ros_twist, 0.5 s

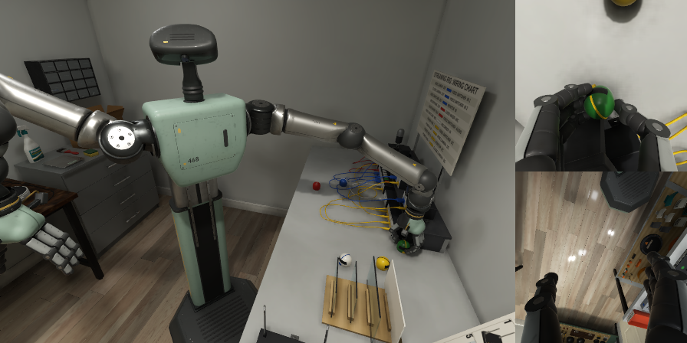R 270 -468 347, 0 0 -100, 42 91 0, 126, tips 0 -75 145, 23 74 147, 0 74 147, -23 74 147. L 529 626 31, -1 1 -100, -99 -17 1, 38, tips 0 26 144, 23 -22 146, 0 -30 147, -23 -22 146. Base. Camera 852 -256 764, -75 46 -46, 53 85 -2

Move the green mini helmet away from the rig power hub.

right_twist: {linear: {x: 0.000, y: 0.000, z: 0.000}, angular: {x: 0.00, y: 0.00, z: 0.00}}
right_gripper: {position: 0.126}
right_thumb: {thumb_x: 0.000, thumb_y: 0.000, thumb_z: 0.000}
right_index: {index_x: 0.000, index_y: 0.000, index_z: 0.000}
right_middle: {middle_x: 0.000, middle_y: 0.000, middle_z: 0.000}
right_ring: {ring_x: 0.000, ring_y: 0.000, ring_z: 0.000}
left_twist: {linear: {x: -0.002, y: -0.002, z: 0.063}, angular: {x: 0.00, y: 0.00, z: 0.00}}
left_gripper: {position: 0.023}
left_thumb: {thumb_x: 0.000, thumb_y: -0.002, thumb_z: -0.001}
left_index: {index_x: 0.000, index_y: 0.003, index_z: 0.000}
left_middle: {middle_x: 0.000, middle_y: 0.003, middle_z: 0.000}
left_ring: {ring_x: 0.000, ring_y: 0.003, ring_z: -0.001}
cmd_vel: {linear: {x: 0.000, y: 0.000}, angular: {z: 0.000}}
